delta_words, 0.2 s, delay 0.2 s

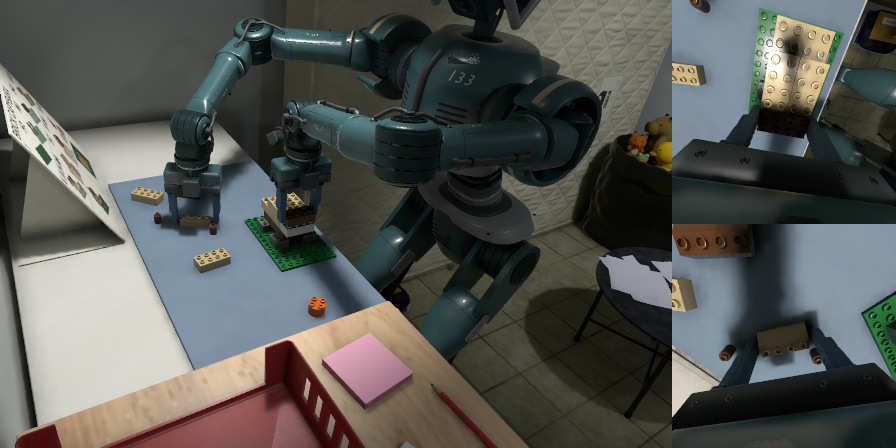R -237 631 932, 0 100 1, 100 -1 10, 75. L -17 563 883, -1 100 1, 86 0 51, 62. Base. Camera 659, 6 55 83, 99 -11 0

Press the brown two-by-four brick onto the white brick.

R down 1 L down 13 close 10
